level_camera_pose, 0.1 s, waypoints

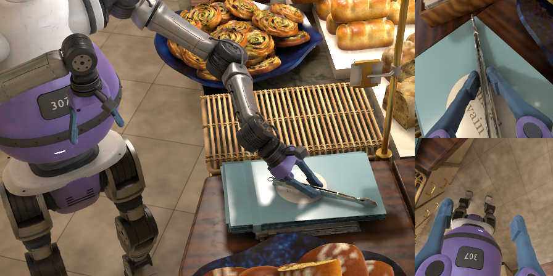R -325 1019 1215, 0 100 0, -89 0 -46, 100. L 186 1251 1217, 69 67 -28, -38 0 -92, 11. Camera 1324, -4 66 75, 100 7 0
R419755554500600500411500454100 L546813554569567472462500408011

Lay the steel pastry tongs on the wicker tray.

L546813554568567471461500408005
